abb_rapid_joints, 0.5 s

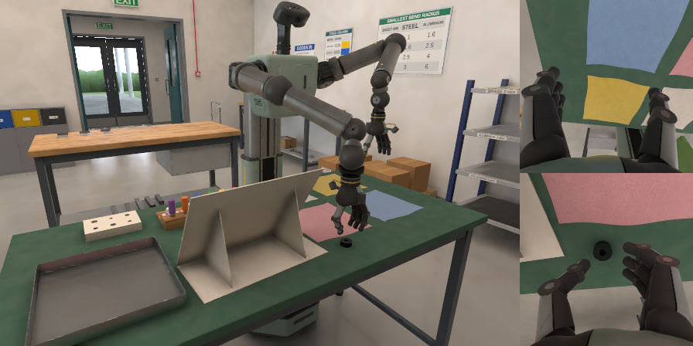R joints 85 15 -118 47 -62 17 41, 673 -210 63, 1 4 -100, 6 100 4, 49, tips 0 -34 145, 23 33 147, 0 33 147, -23 33 147. L joints 124 40 -138 126 -56 7 -102, 427 229 195, 0 0 -100, 0 -100 0, 126, tips 0 76 145, 23 -74 147, 0 -74 147, -23 -74 147. Torso joints 830. Base. Camera 1283 -970 537, -79 54 -30, 56 83 0
T_ROB_R: MoveAbsJ [85.2,15.4,-118.4,46.8,-62.4,17.5,40.5], vmax, fine, tool0;
T_ROB_R: g_MoveTo 48.7;
T_ROB_R: Set_thumb [0.0,-33.7,144.8];
T_ROB_R: Set_index [23.0,32.6,146.8];
T_ROB_R: Set_middle [0.0,32.7,146.8];
T_ROB_R: Set_ring [-23.0,32.6,146.8];
T_ROB_L: MoveAbsJ [123.6,40.0,-138.1,126.4,-55.7,6.5,-102.4], vmax, fine, tool0;
T_ROB_L: g_MoveTo 126.1;
T_ROB_L: Set_thumb [0.0,75.7,144.9];
T_ROB_L: Set_index [23.0,-74.0,146.6];
T_ROB_L: Set_middle [0.0,-74.0,146.6];
T_ROB_L: Set_ring [-23.0,-74.0,146.6];
Set_torso [829.9];
Set_base [0.0,0.0,0.0];

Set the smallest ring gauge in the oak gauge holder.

T_ROB_R: MoveAbsJ [84.9,15.4,-118.5,46.3,-62.1,17.6,40.2], vmax, fine, tool0;
T_ROB_R: g_MoveTo 48.6;
T_ROB_R: Set_thumb [0.0,-34.0,144.7];
T_ROB_R: Set_index [23.0,33.1,146.8];
T_ROB_R: Set_middle [0.0,33.0,146.7];
T_ROB_R: Set_ring [-23.0,32.9,146.7];
Set_base [-0.1,-0.1,0.0];
